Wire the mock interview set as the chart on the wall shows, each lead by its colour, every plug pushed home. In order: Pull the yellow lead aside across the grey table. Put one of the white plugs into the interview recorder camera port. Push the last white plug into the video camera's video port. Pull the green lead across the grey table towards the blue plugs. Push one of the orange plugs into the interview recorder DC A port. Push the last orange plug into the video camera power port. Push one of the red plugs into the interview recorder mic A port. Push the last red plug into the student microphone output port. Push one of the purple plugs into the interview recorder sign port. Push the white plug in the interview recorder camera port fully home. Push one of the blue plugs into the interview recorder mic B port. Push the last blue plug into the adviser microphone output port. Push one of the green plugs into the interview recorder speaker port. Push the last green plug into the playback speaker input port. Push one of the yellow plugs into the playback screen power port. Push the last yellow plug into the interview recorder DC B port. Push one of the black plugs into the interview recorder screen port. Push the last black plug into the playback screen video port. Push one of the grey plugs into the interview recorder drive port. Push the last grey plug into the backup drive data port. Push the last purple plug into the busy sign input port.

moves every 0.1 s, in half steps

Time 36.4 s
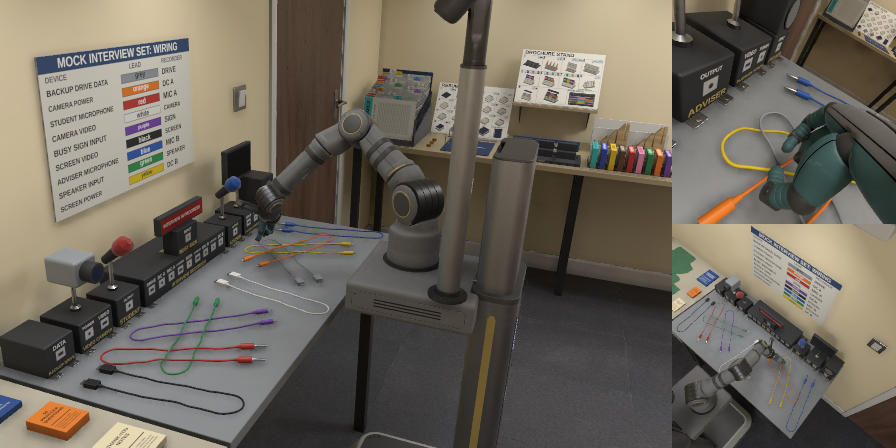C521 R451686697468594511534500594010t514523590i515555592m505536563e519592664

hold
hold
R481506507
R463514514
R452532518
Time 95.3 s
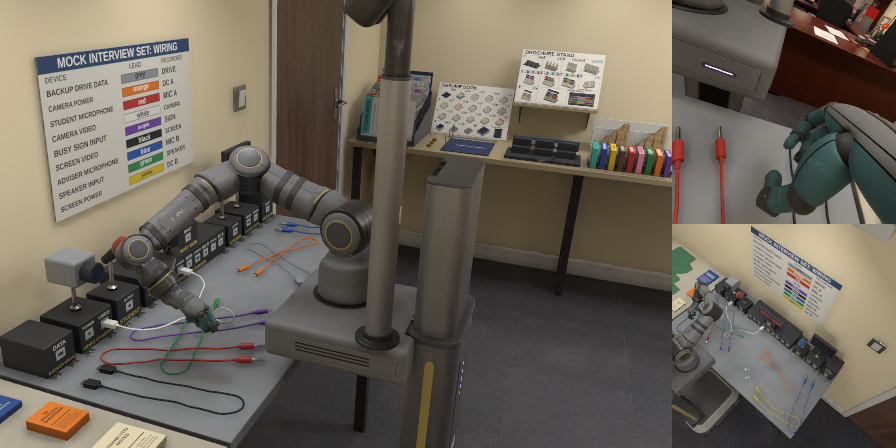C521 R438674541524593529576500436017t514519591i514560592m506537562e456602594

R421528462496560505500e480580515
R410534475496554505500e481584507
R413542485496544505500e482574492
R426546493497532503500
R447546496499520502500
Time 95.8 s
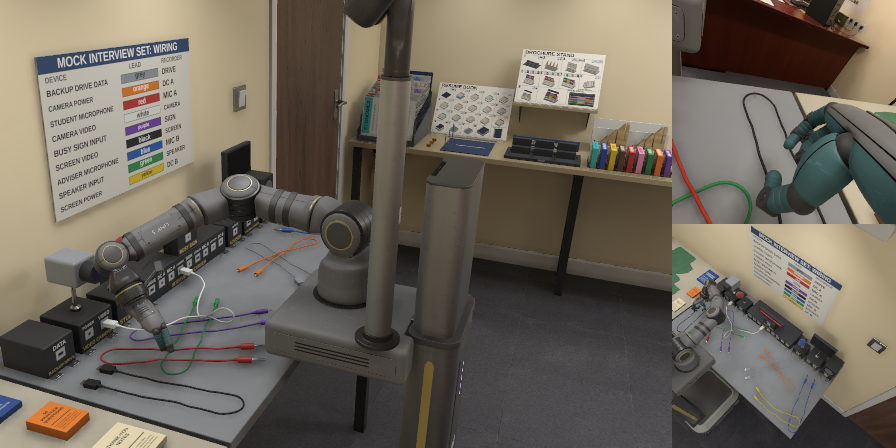C521 R420682536530594517550500413017t514519591i514560592m506537562e452618594

R470544499499510502500
R487534501
R495520502
hold
R499500502
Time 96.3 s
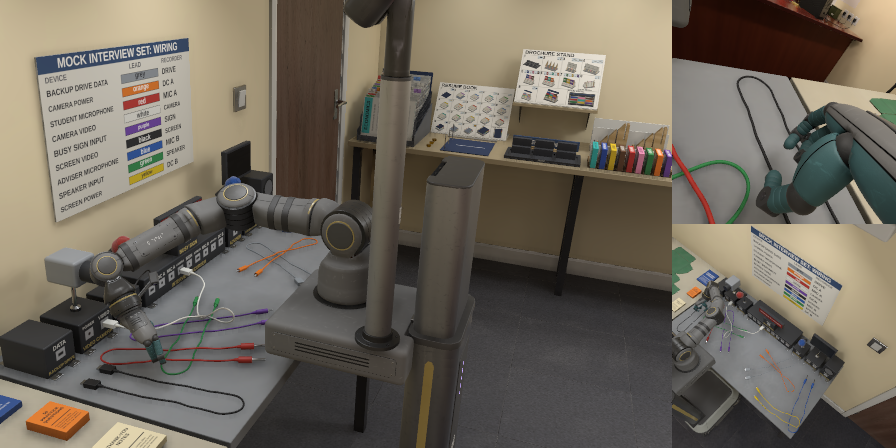C521 R417688536530594516547500412017t514519591i514560592m506537562e450623591

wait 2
R517504512500498500500t500505500i500495500
R532512521500494500500t500504498i501495498
R542528528500490500500t500501500i500498500
R540542527500488500500t500500499i500498499
R531550518500486500500t500507498i501492497m500500498
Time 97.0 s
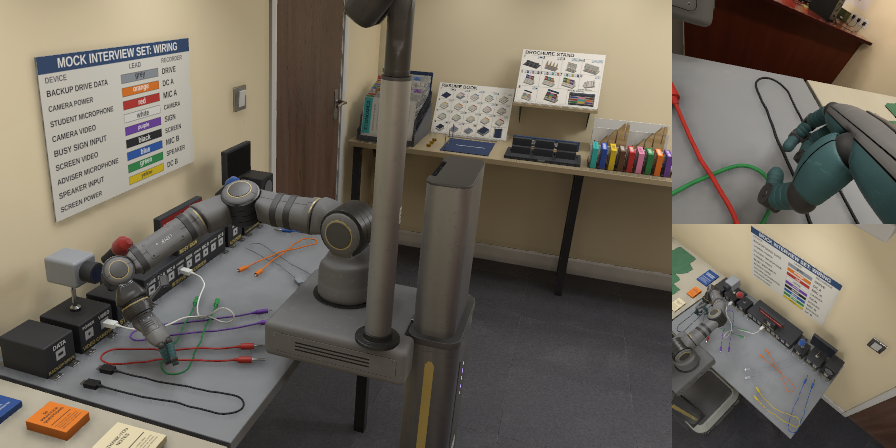C521 R423693540529594518552500414012t514522590i514556591m506537562e452623596

R520550514500486500500t500502500i500499500m499500500
R511540505500488500500t501505499i501495499m500500499
R505532504500490500500t500498501i499503502m500500501
Rm500500501
R500508500
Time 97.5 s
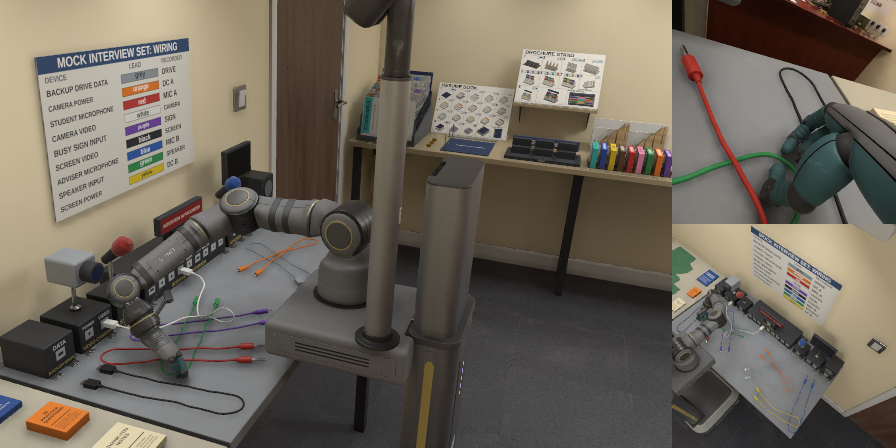C521 R426701541528594520559500419007t514525590i515553591m505537562e452627595

hold
Rt500499501
Ri500502501
Rt500502501i500498501
R501500503t500504501i501496501
Rt500504500
Rt500503500i501495500
Ri500495500
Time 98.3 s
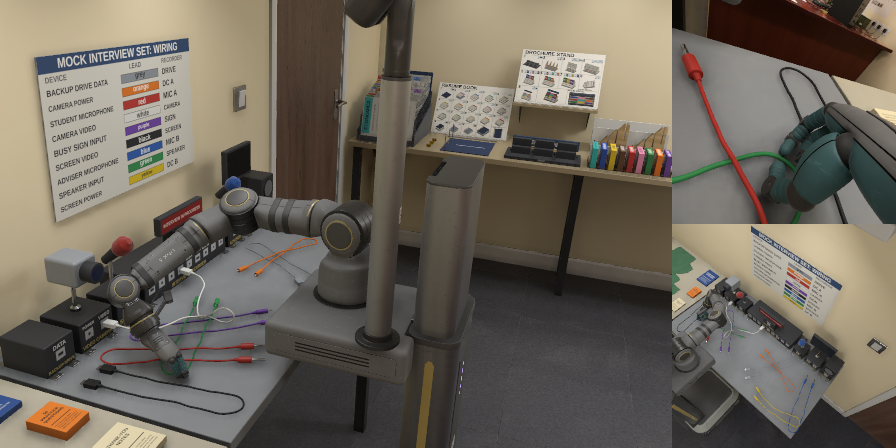C521 R426701541527594520559500419003t515528590i516550592m505537562e452627595

Rt500502500i500495500
Rt499503500i500495500
Rt499503500i500495499
Rt500504500i501495499
Rt500504500i501496499
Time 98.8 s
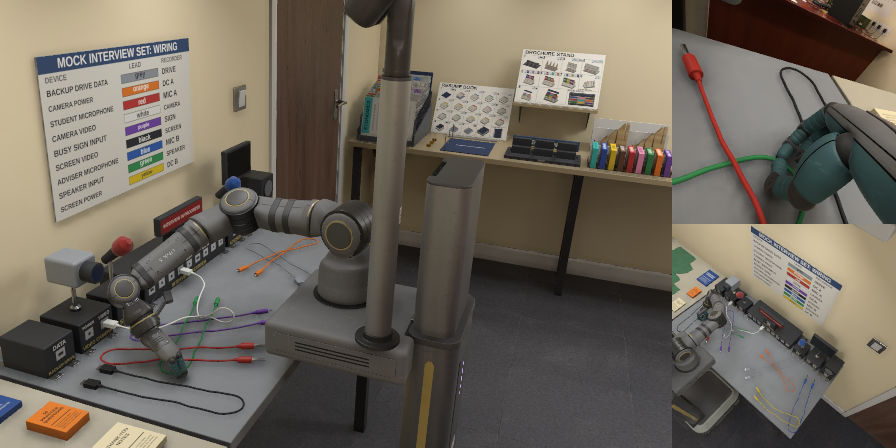C521 R426701541527594520559500419000t515531590i516544592m505537562e452627595

Ri501495498
Rt500501499i500498498
Rt500505497i501495496m500500499
Rt501508496i502492495m500500497
hold
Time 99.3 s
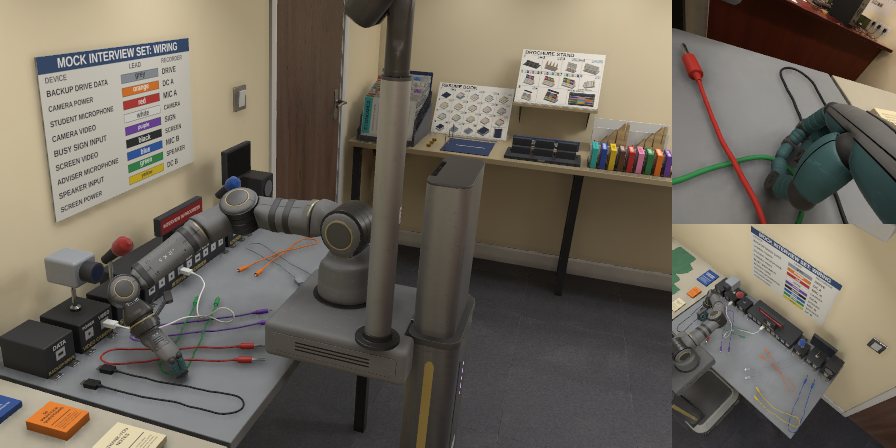C521 R426701541527594520559500419000t515532590i516543592m505537561e452627595

Rm500500497
Rt501508496i502492495m500500497
hold
Rm500500497
hold
Rm500500498
Rm500500498
Rm500500498
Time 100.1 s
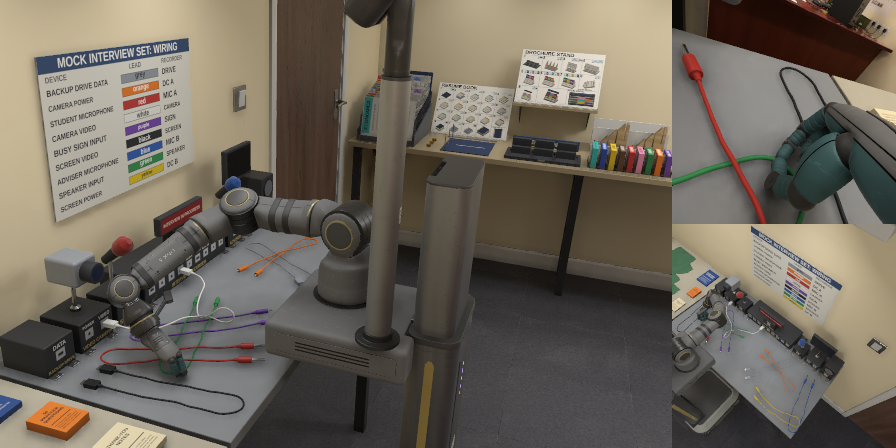C521 R426701541527594520559500419000t515532590i516543592m505537555e452627595

R500498500m500501498
hold
R500494500
R501488503t501507497i502493496
R501480503t500505498i501495497
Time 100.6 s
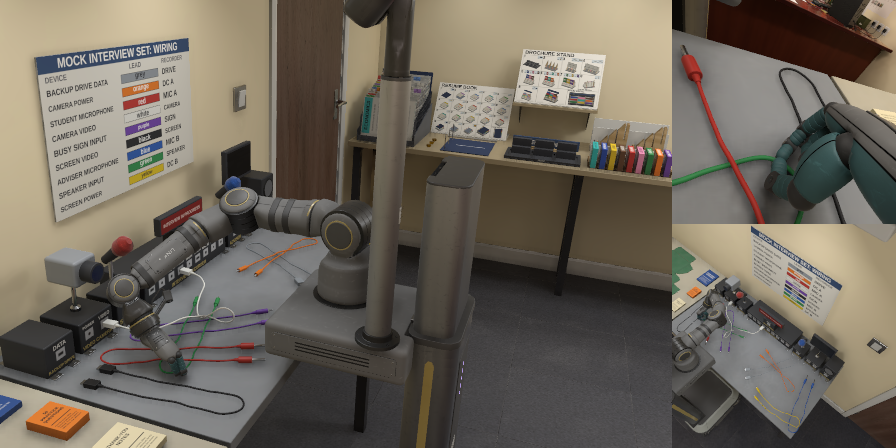C521 R426701541527594520559500419000t515532591i516543592m505538553e452626595

R501476503t500504498i501496497
R500470500m500500501
R500466500
R500474500
Rm500500501
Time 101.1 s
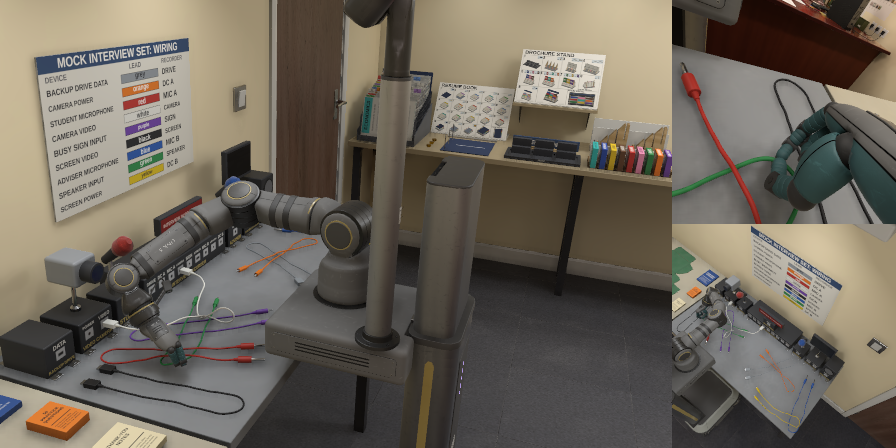C521 R426694541527594520559500419000t515531591i516543592m505538554e452623596

hold
hold
hold
hold
R501498503
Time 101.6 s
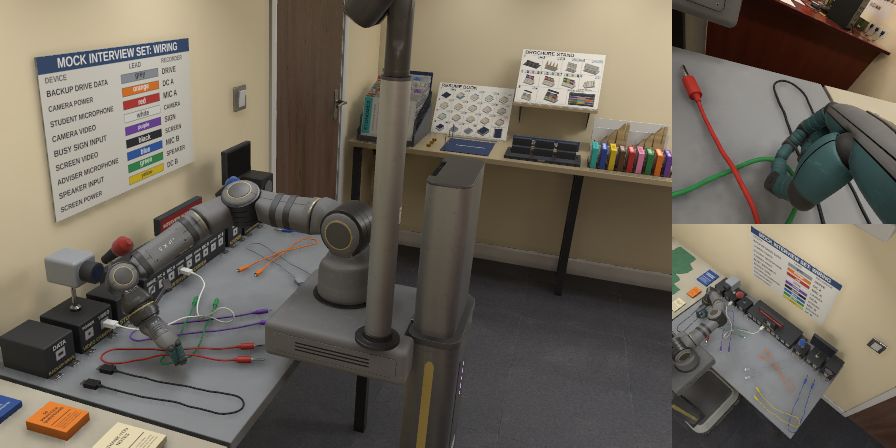C521 R426694541527594520559500419000t515531591i516543592m505538554e452623596

hold
hold
hold
hold
hold
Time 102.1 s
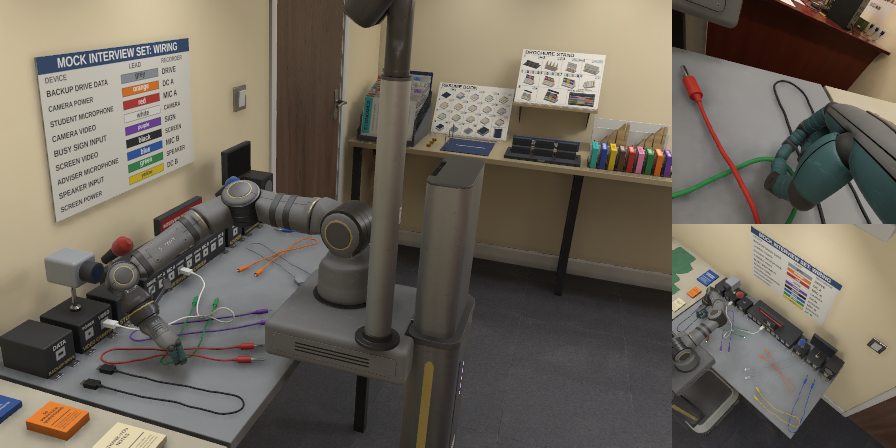C521 R426694541527594520559500419000t515531591i516543592m505538554e452622596

hold
hold
hold
R500476500499502502500
R500450500499506502500
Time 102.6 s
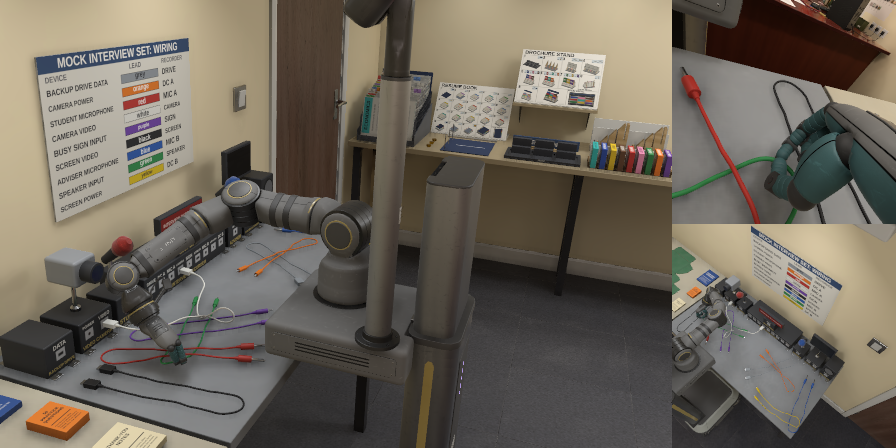C521 R426693541527594520559500419000t515531591i516543592m505538554e452622597

R501422503497508503500
R501406503497510503500
R501392503497510503500e521452527
R500382500498512504500i501495497e524464530
R502378501498514504500t500505498i501494497e524466529
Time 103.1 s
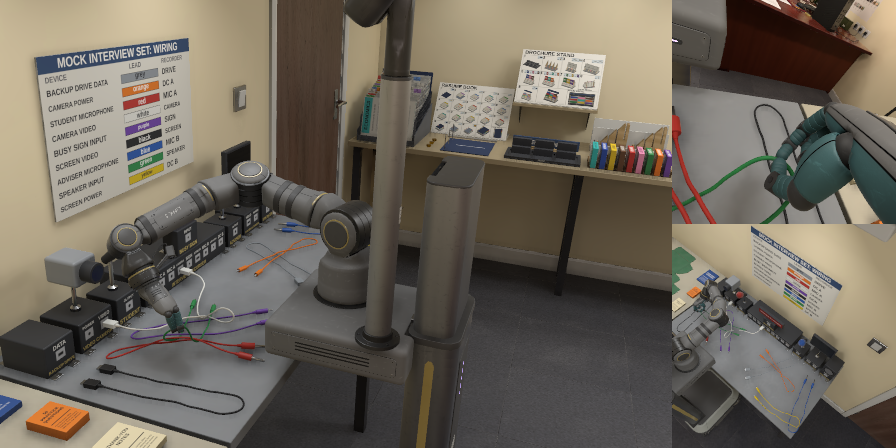C521 R426672541526595516553500415000t515531591i516543592m505538554e457612603

R501378503496516505500t500506497i501494496m500500499e524472529
R501380503496518505500t501507497i502493496e524470524
R499380502496520505500t501508496i502492495e524468520
R499380502497522507500m500500499e522474519
R499378502497524507500e524470515
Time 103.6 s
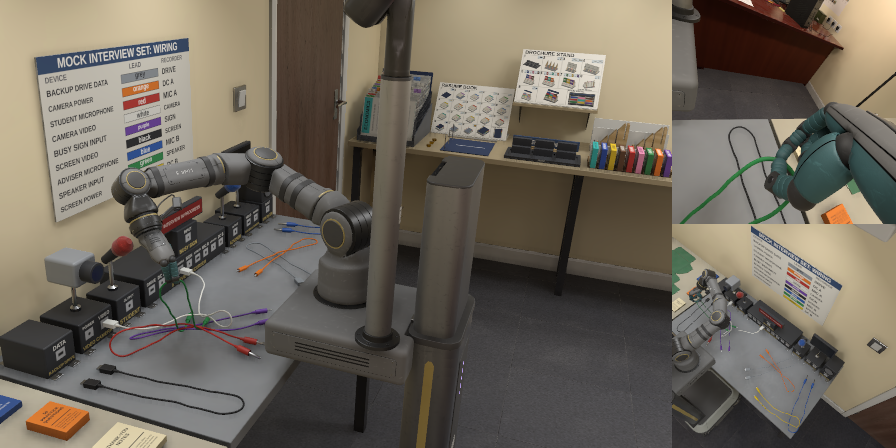C521 R425644541523597510539500408000t515532591i516543592m505538553e462604608

R499378502496526509500e522474514
R499378502496528509500e522470510
R499380502497530512500e524464506
R499380502498530510500
R500380504498530510500
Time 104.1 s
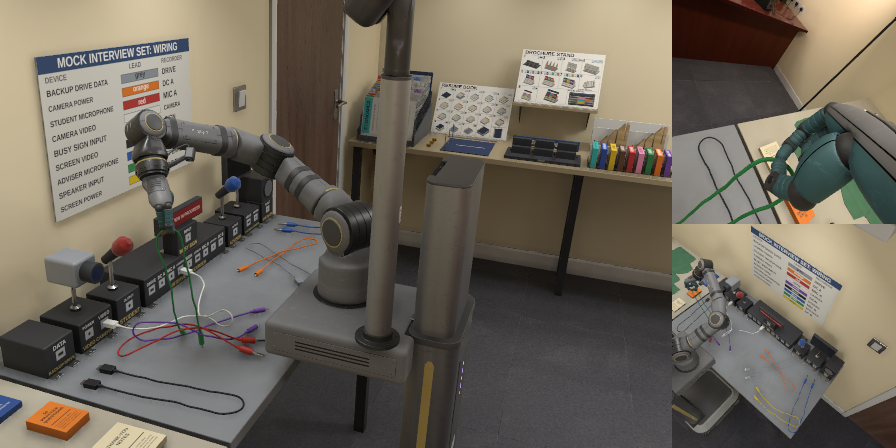C521 R425620541517598504520501402000t515532591i516543592m505538553e468597610

R501380512498530510500
R505386533499530513500
R508396554499530513500t501509495
R513414578500528511500
R515430592500526509500
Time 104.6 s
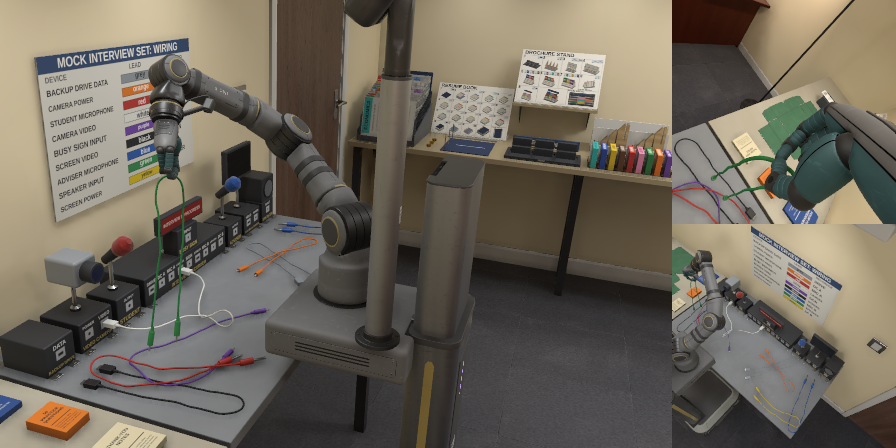C521 R426592549507600499494500400000t515532591i516543592m505538553e478586611

R518448607502524510500e554494535
R520460612503522508500
R520474616501520507500
R522480613502518505500
R519488605502514505500
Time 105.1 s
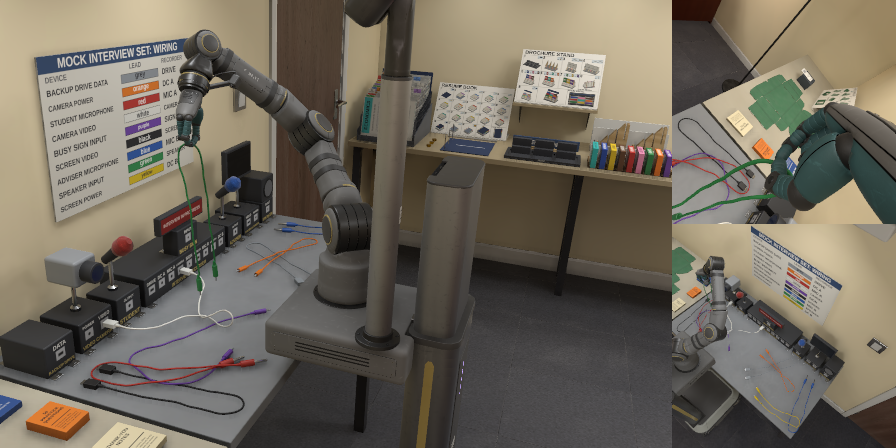C521 R430584574501600499477500403000t515532591i516543592m505538553e491586619

R517492593502514505500
R513498578503512503500
R512498565503510503500t501507496i502493495
R508500550501508503500t500505498i501495497
R506500536501508503500t500504498i501496497m500500501
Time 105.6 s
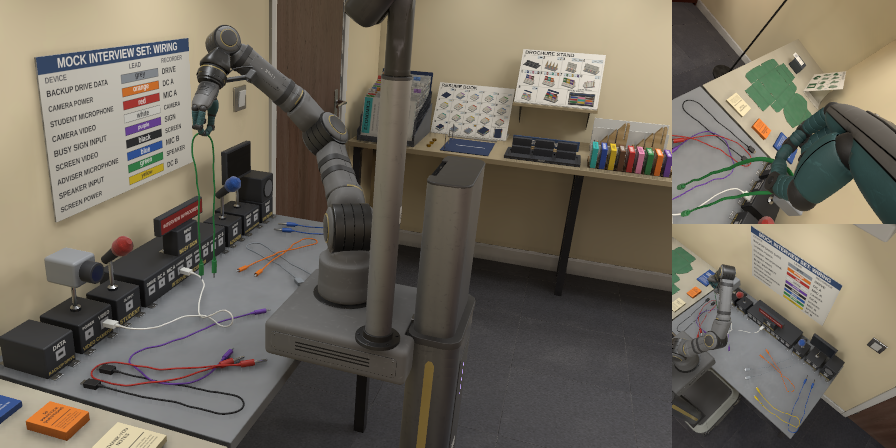C521 R433583591497600501468500405000t515532591i516543592m505538553e498587624

R504500521
hold
Rm500500501
hold
hold
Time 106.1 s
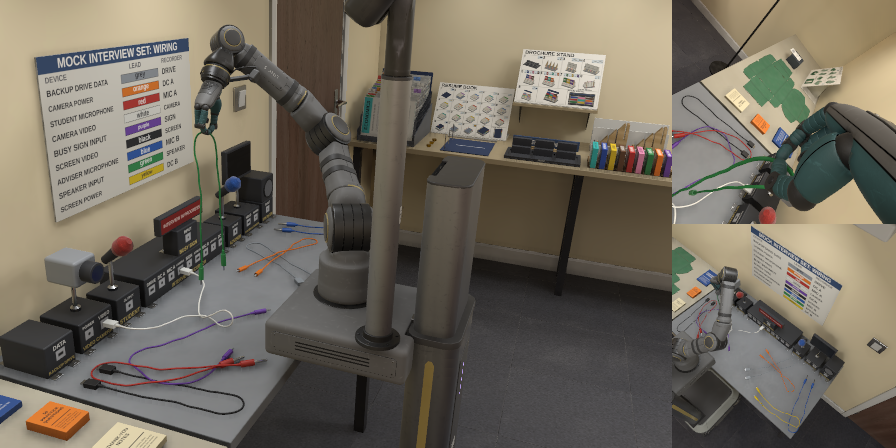C521 R434583594496600501466500406000t515531591i516543592m505538554e499588624

hold
hold
R498500499
hold
hold
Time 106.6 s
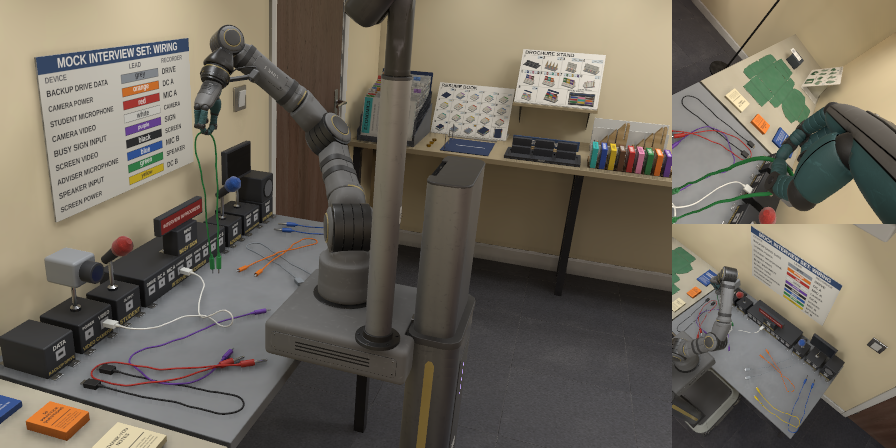C521 R433583594496600501466500406000t515531591i516543592m505538554e499587624

hold
hold
hold
hold
hold
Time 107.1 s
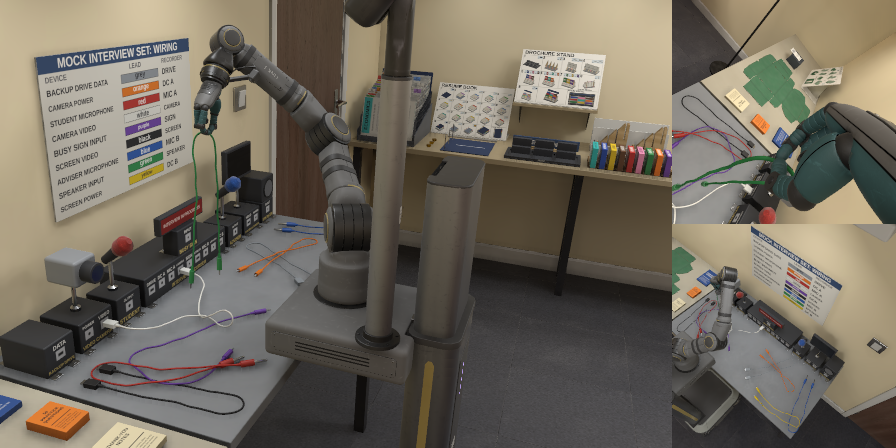C521 R433583594496600501466500406000t515531591i516543592m505538554e499587624

hold
hold
hold
hold
hold
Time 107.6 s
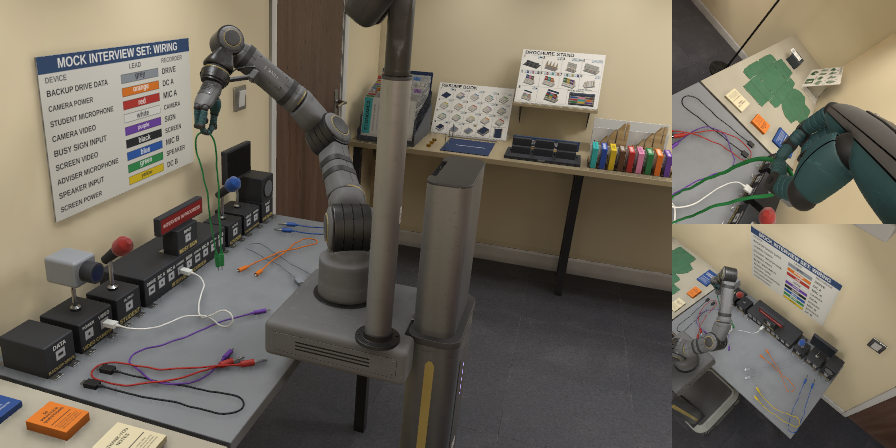C521 R433583594496600501466500406000t515531591i516543592m505538554e499587624

hold
hold
hold
B500498500
B498492500
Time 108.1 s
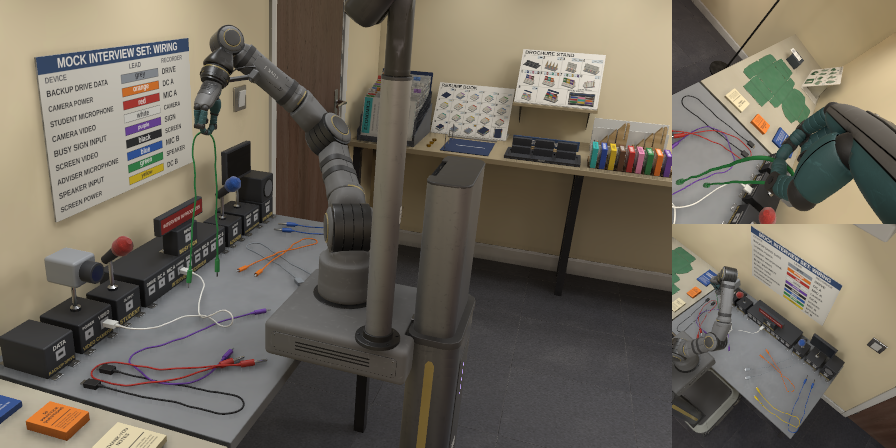C521 R433583594497600501466500406000t515531591i516543592m505538554e499587624

B496483500
B494473500
B493464500
B491456500
B490449500
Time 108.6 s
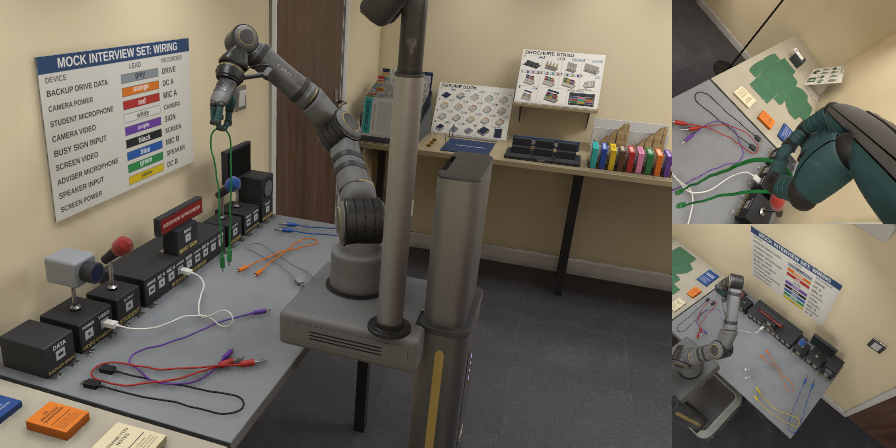C521 R441583607497600501466500406000t515531591i516543592m505538554e507587637

B488442501
B487437501
B486433500
B486430500
B486428500
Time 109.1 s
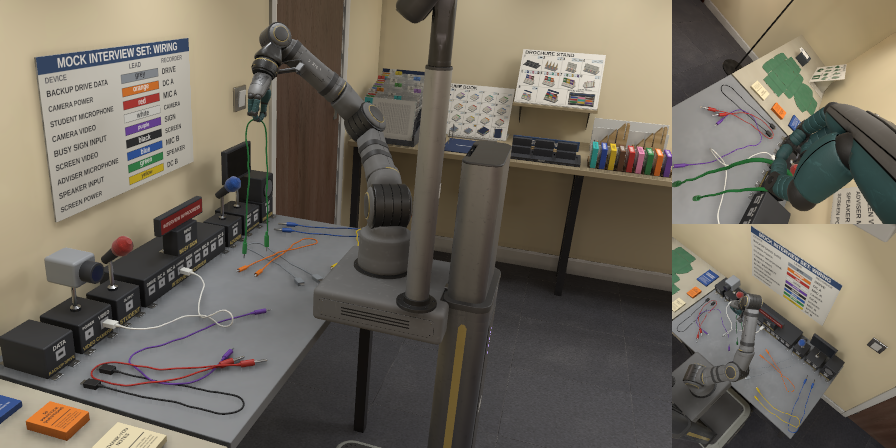C521 R457583632497600501466500406000t515531591i516543592m505538554e525587666

B485428501
B485430501
B486433500
B487436500
B488441500
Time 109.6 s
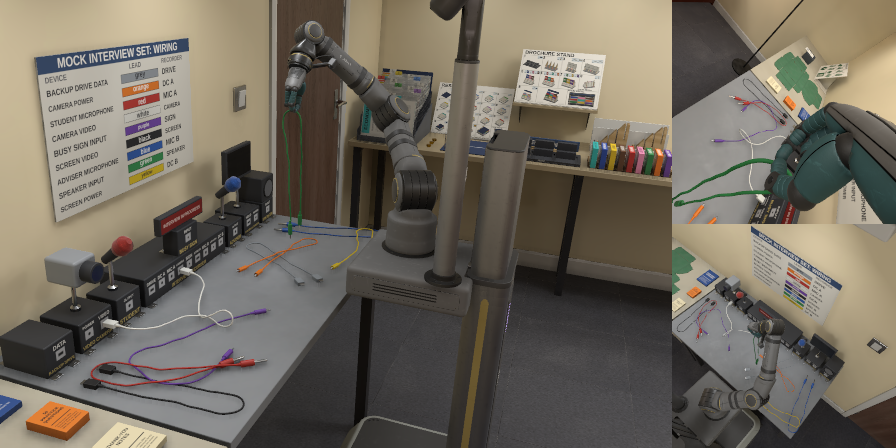C521 R478583667496600501467500406000t515531591i516543592m505538554e544587697

B489447500
B491454500
B492462500
B494471500
B496480500
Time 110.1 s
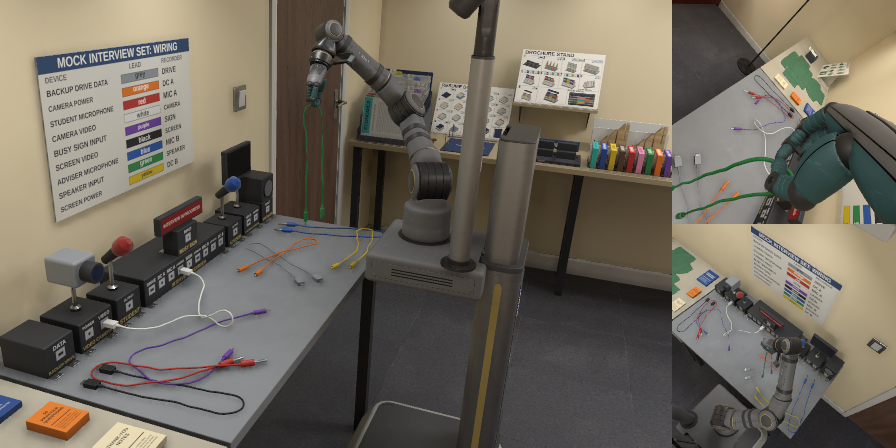C521 R490583686496600501467500406000t515531591i516543592m505538554e556588716

B498489500
hold
hold
hold
hold
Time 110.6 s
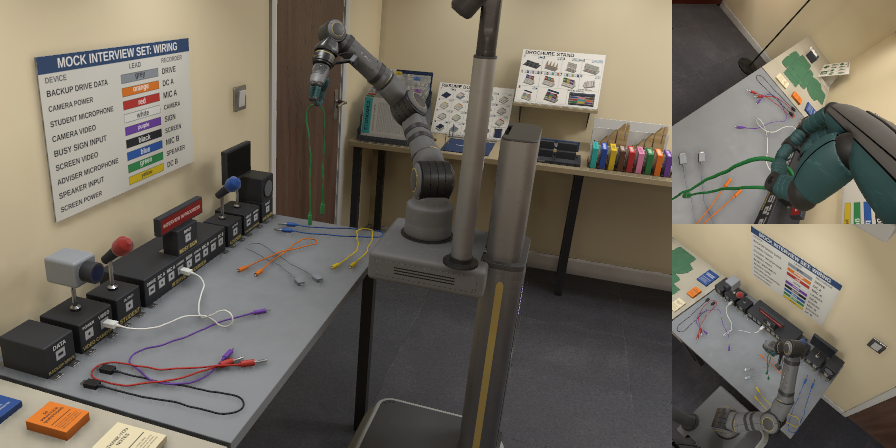C521 R491583688496600501467500406000t515531591i516543592m505538554e557587719

hold
hold
hold
hold
hold
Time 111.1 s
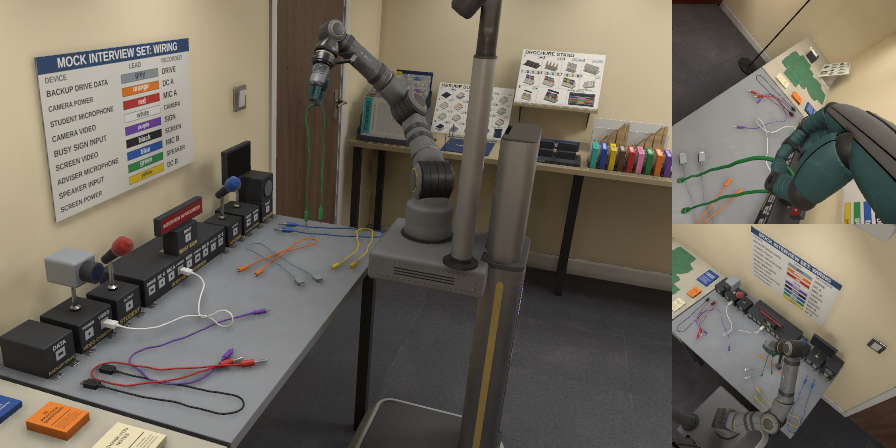C521 R491583688496600501467500406000t515531591i516543592m505538554e557587719

hold
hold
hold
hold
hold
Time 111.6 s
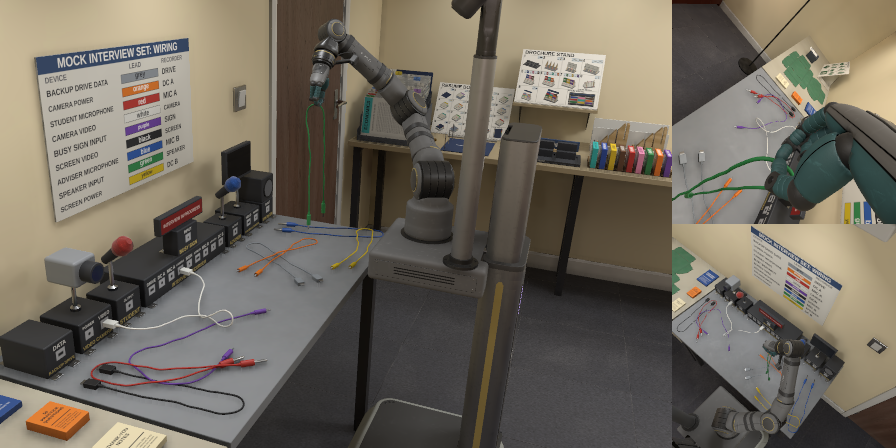C521 R491583688496600501467500406000t515531591i516543592m505538554e557587719

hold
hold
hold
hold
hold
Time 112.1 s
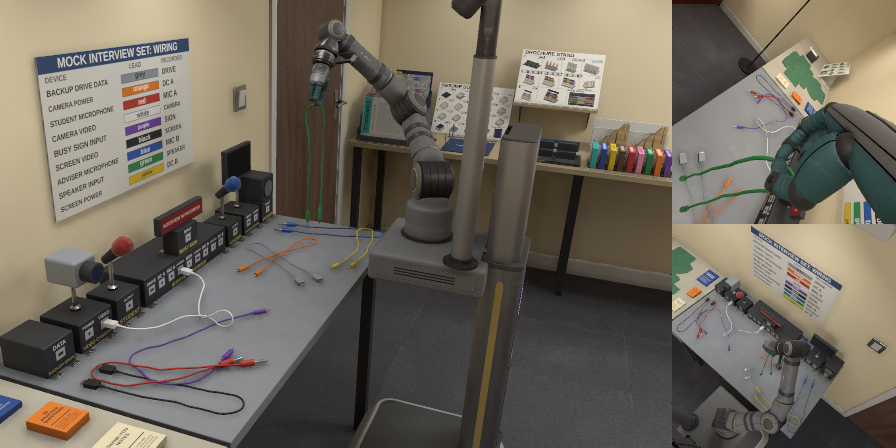C521 R491583688496600501467500406000t515531591i516543592m505538554e557587719

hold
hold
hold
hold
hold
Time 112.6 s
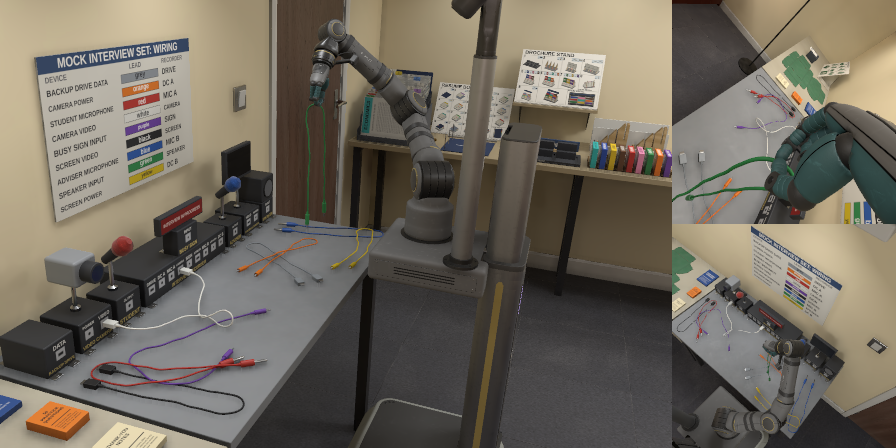C521 R491583688496600501467500406000t515531591i516543592m505538554e557587719

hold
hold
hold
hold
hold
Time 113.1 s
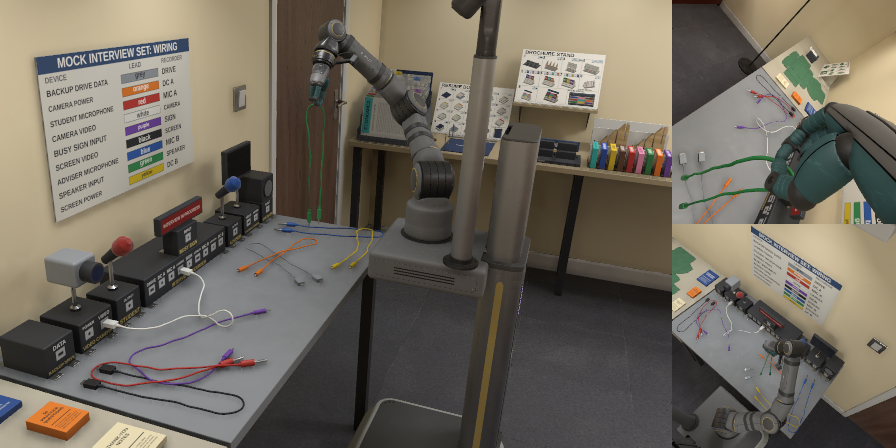C521 R491583688496600501467500406000t515531591i516543592m505538554e557587719

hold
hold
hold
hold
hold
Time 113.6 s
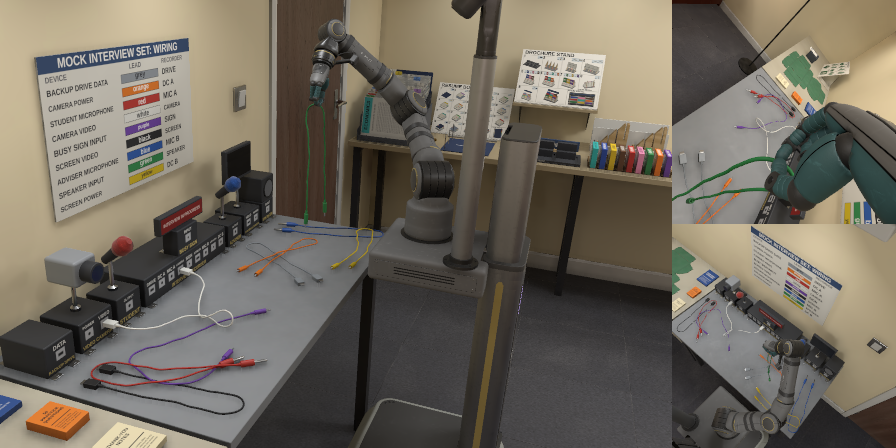C521 R491583688496600501467500406000t515531591i516543592m505538554e557587719

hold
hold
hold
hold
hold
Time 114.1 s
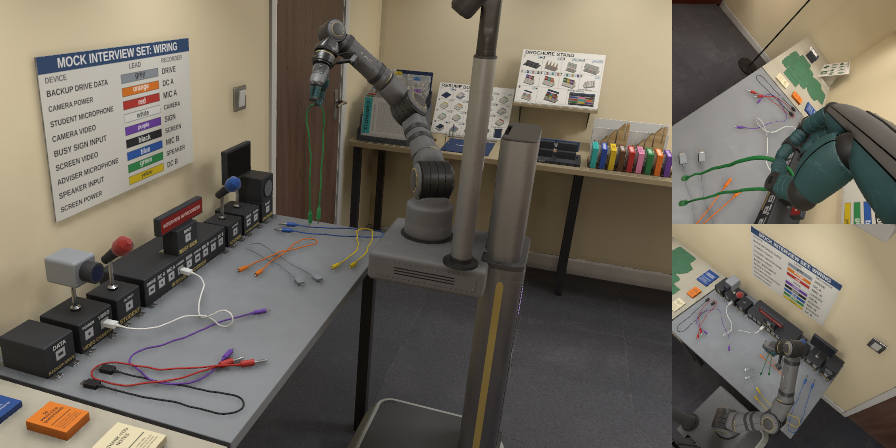C521 R491583688496600501467500406000t515531591i516543592m505538554e557587719

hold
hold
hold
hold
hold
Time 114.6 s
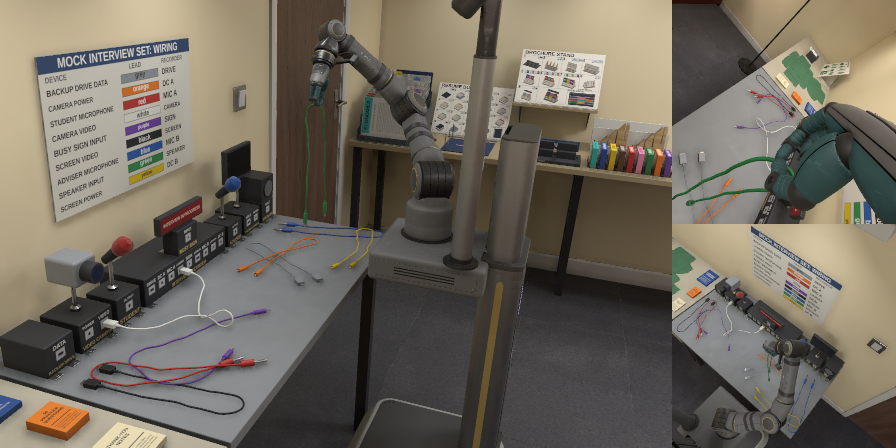C521 R491583688496600501467500406000t515531591i516543592m505538554e557587719

R499502502
R502520505
R503542508
R507566514
R509580519
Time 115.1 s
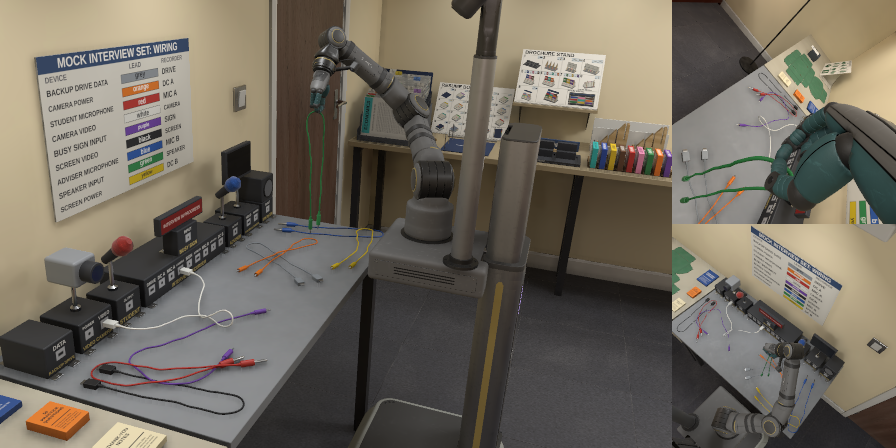C521 R492588689496600501467500406000t515531591i516543592m505538554e560591722

R509590524499500497500t501505498i501495497
R509594528t500506497i501494496
R512596532i501493496m500500499
R515596535499500497500t501507496i502493495e535556525
R516592538t501508496i501492495e534558522
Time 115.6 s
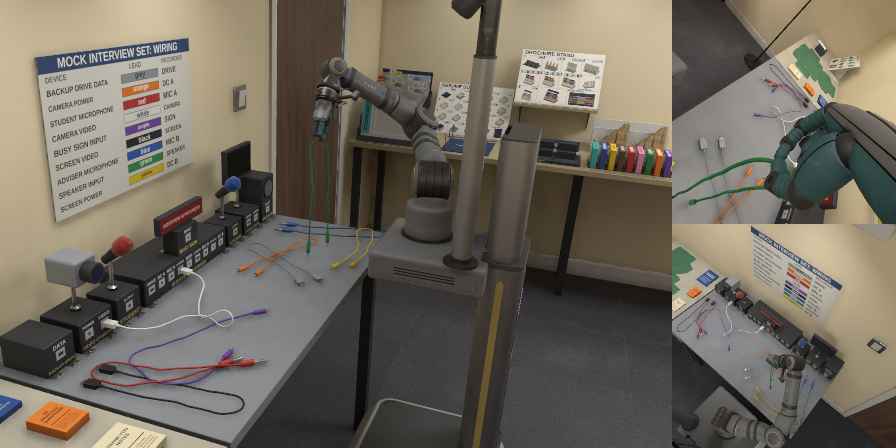C521 R495611696498600501467500406000t515532591i517543592m506538554e569603728

R512592541499500497500i501492494e531560518
R513590543
R516590547499500497500
R517588549
R516588551500500496500
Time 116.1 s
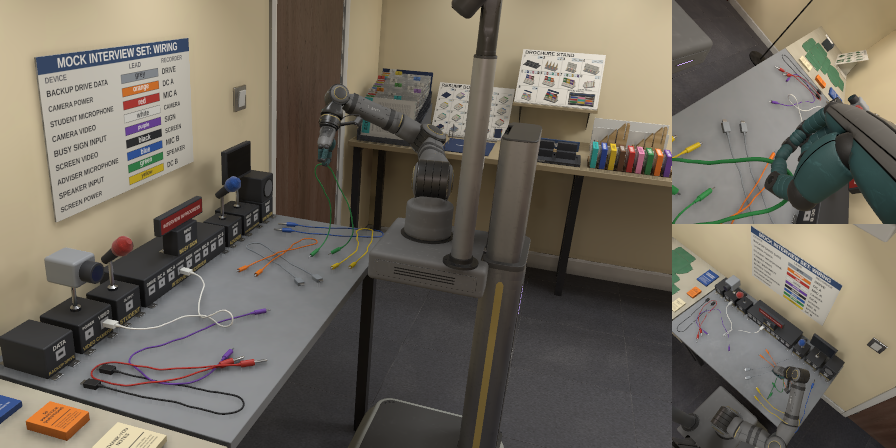C521 R498630705499600500467499406000t515532591i516543592m506538553e576615732

R517586554500500496500
R517584554500500496500e522544501
R518582557
R518582557500500496500
R519580559
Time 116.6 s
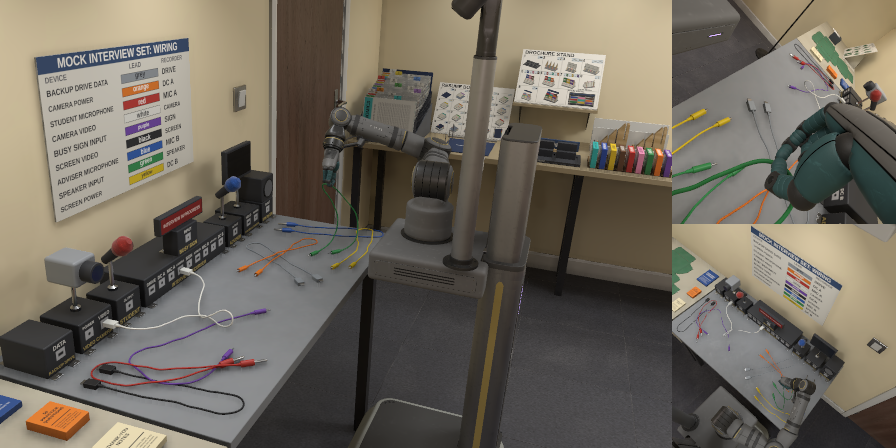C521 R503651718502600499466499406000t515532591i516543592m506538553e582625732

R521580560500500496500
R520578562
R521578564499500497500e503534497
R521576566500500496500e499530497
R522574567e495530498
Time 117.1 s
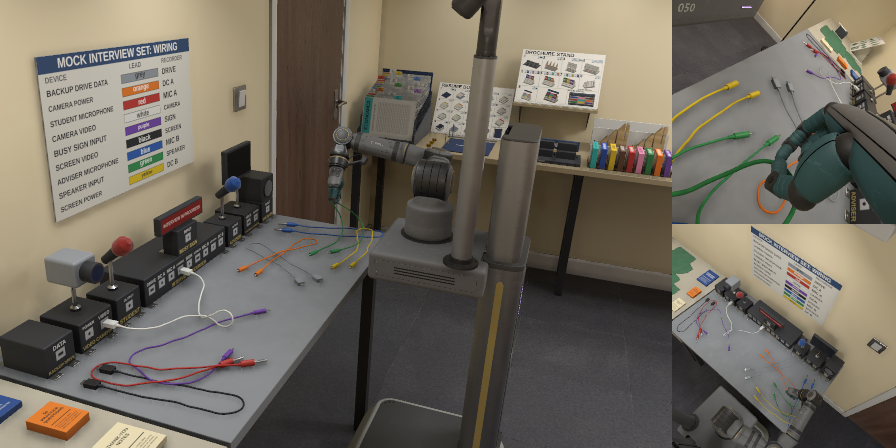C521 R507668731504600498466499406000t515532591i516543592m506538553e583632731

R522570569
R523568572501500498500
R524568572e480498504
R524566572502500496500
R522562567
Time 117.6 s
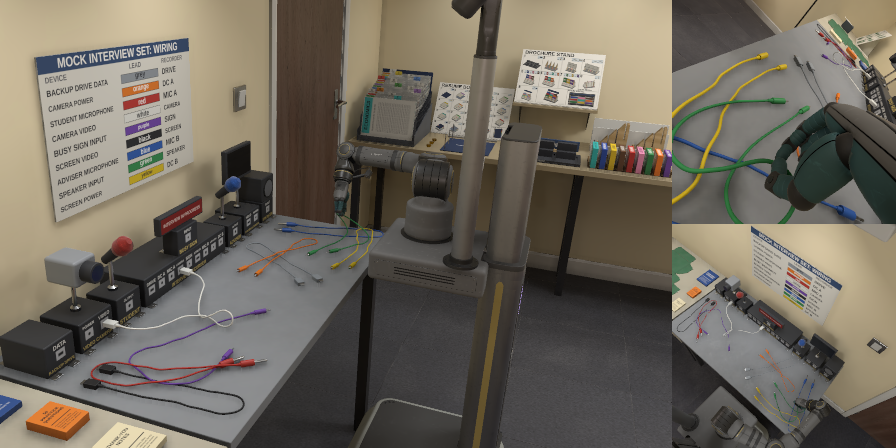C521 R513684747506600497466499406000t515532591i516543592m506538553e580634731

R521560560501500498500
R517554549
R512548541501500498500
R507540527
R504534515
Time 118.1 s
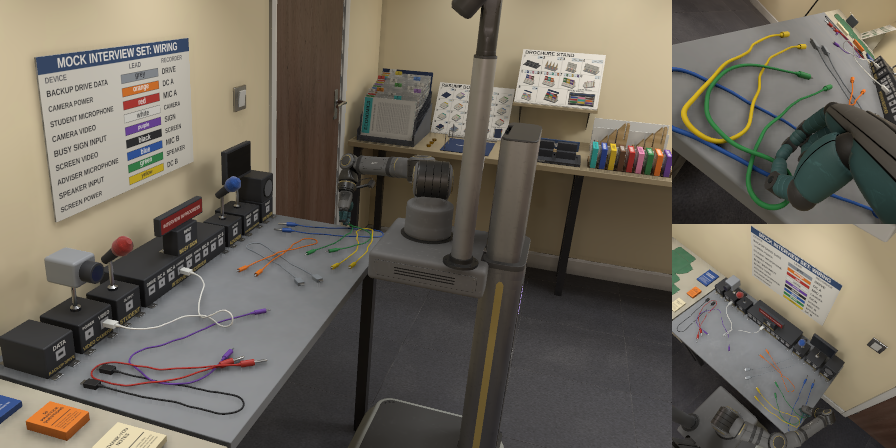C521 R517698760508600497466499406000t515532591i516543592m506538553e572638731

R501520507t500506497i501494496m500500499
Rt500504498i501496497
R500502500m500500501
hold
hold
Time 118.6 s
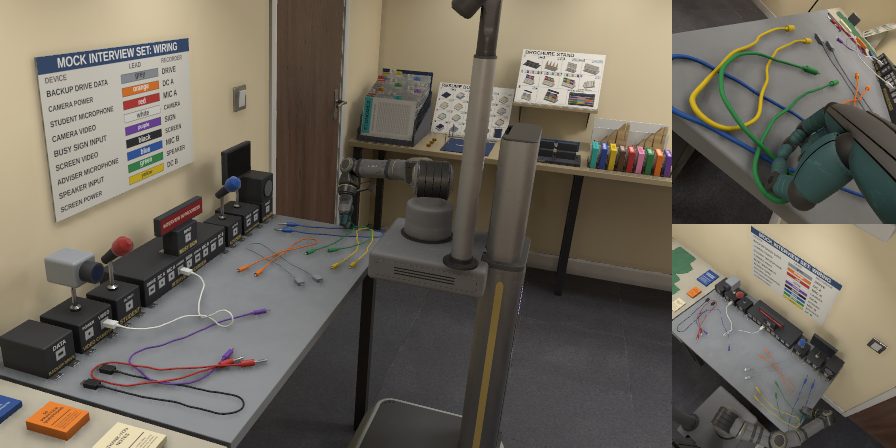C521 R517700761508600497466500406000t515532590i516543592m506538553e571639731

Rm500500501
R498498499
R497496497t499497502i499503501m500499502
R496492494t499485506i498519506m500499506
R495490491t498473507i497527507m500500505
R494488489i498526505m500500505
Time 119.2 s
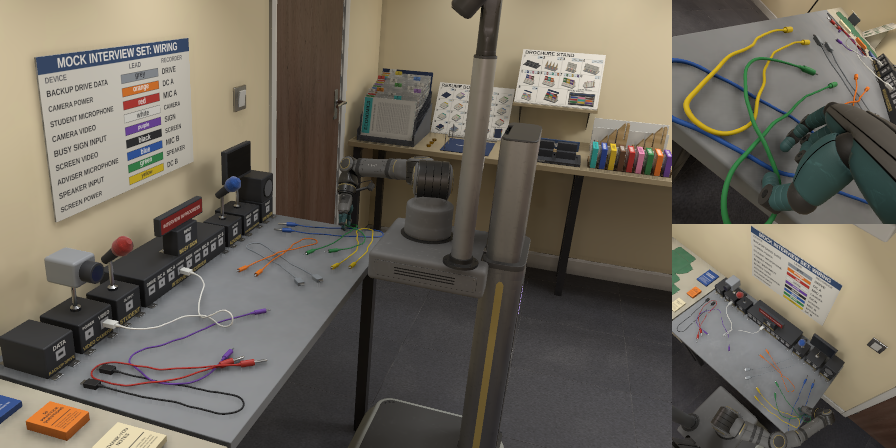C521 R517699760508600497466500406016t514519596i514559598m506537559e572638731

R496488489i499517500m500500504
R497490492t500493500
R497492492i500503499
R497494492
R498494495
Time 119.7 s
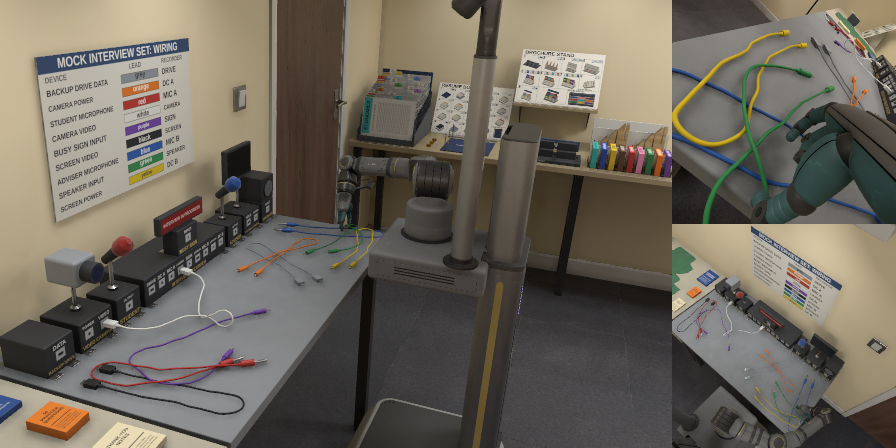C521 R516697758508600497466500406040t513503598i513575598m506537563e574638731

R499494497
R498494499
R498494499
R498494499
R500494500
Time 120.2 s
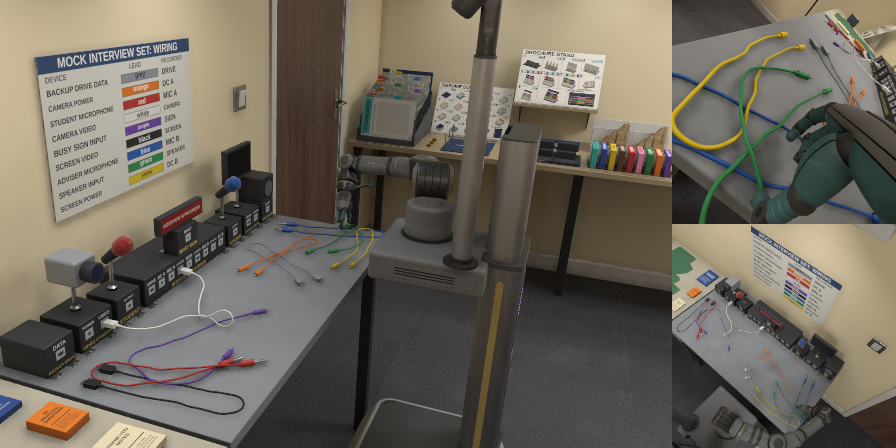C521 R516696757508600497466500406040t513503598i513575598m506537563e574637731

R500494500
R500490500
R497474497
R498454490500498500500
R501438470499486497500
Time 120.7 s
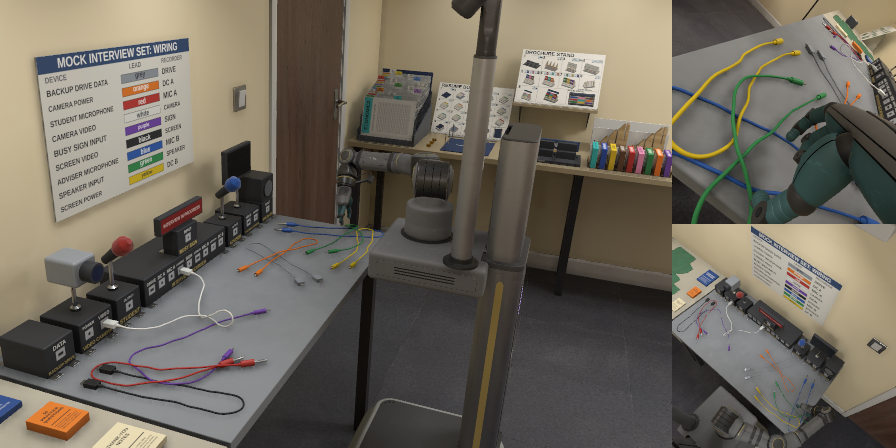C521 R516690756508600497467500406040t513503598i513575598m506537563e575635732

R504430447499470497500
R506432428500452496500e517454501
R509438416498442495500
R509450412499438493500e493422501
R508464414499436493500e487428499
